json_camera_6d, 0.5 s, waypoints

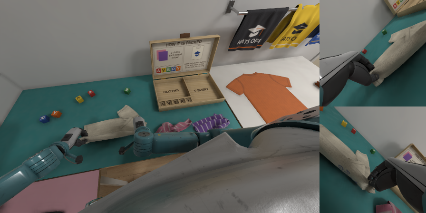R -103 117 626, -5 42 91, -23 -89 40, 0, tips 12 45 122, 21 55 125, 5 57 126. L -374 163 601, -2 41 91, 13 90 -41, 1, tips 18 -40 123, 20 -57 125, 4 -55 124. Base. Head -26 56. Camera 1425, 0 -56 -83
{"right": {"position": [-0.103, 0.117, 0.626], "rotation": [-0.971, 0.194, -0.138, -0.234, -0.887, 0.398], "gripper": 0.000, "thumb": [0.012, 0.045, 0.122], "index": [0.021, 0.055, 0.125], "middle": [0.005, 0.057, 0.126]}, "left": {"position": [-0.374, 0.163, 0.601], "rotation": [0.992, -0.105, 0.074, 0.126, 0.905, -0.407], "gripper": 0.001, "thumb": [0.018, -0.040, 0.123], "index": [0.020, -0.057, 0.125], "middle": [0.004, -0.055, 0.124]}, "base": [0.000, 0.000, 0.000], "head": [-0.460, 0.972]}

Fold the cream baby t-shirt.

{"right": {"position": [-0.098, 0.157, 0.631], "rotation": [-0.971, 0.193, -0.139, -0.233, -0.887, 0.399], "gripper": 0.000, "thumb": [0.021, 0.078, 0.103], "index": [0.019, 0.030, 0.111], "middle": [0.005, 0.042, 0.118]}, "left": {"position": [-0.368, 0.201, 0.604], "rotation": [0.992, -0.105, 0.073, 0.126, 0.905, -0.407], "gripper": 0.000, "thumb": [0.017, -0.053, 0.118], "index": [0.020, -0.046, 0.121], "middle": [0.004, -0.052, 0.123]}, "base": [0.000, 0.000, 0.000], "head": [-0.458, 0.973]}
